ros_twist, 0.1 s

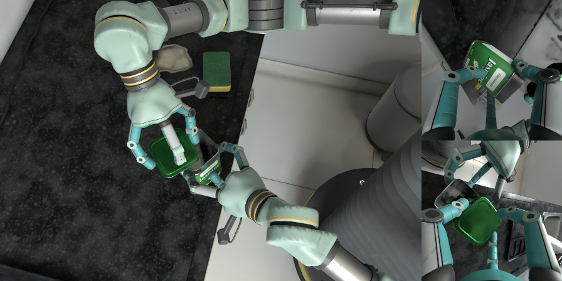R 540 -344 171, 2 62 -79, 87 37 31, 65, tips 0 -54 146, 15 9 140, -42 27 146. L 484 -322 72, 18 -82 -54, 90 -8 42, 59, tips 0 48 146, 16 -11 141, -37 -24 146. Camera 625 -69 880, -20 -35 -92, -86 51 -1

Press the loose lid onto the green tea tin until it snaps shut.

right_twist: {linear: {x: -0.101, y: 0.007, z: -0.023}, angular: {x: -0.01, y: -0.03, z: 0.42}}
right_gripper: {position: 0.049}
right_thumb: {thumb_x: 0.000, thumb_y: 0.000, thumb_z: 0.000}
right_index: {index_x: 0.000, index_y: 0.000, index_z: 0.000}
right_middle: {middle_x: 0.000, middle_y: 0.000, middle_z: 0.000}
left_twist: {linear: {x: 0.000, y: 0.000, z: 0.000}, angular: {x: 0.00, y: 0.00, z: 0.00}}
left_gripper: {position: 0.044}
left_thumb: {thumb_x: 0.000, thumb_y: 0.000, thumb_z: 0.000}
left_index: {index_x: 0.000, index_y: 0.000, index_z: 0.000}
left_middle: {middle_x: 0.000, middle_y: 0.000, middle_z: 0.000}
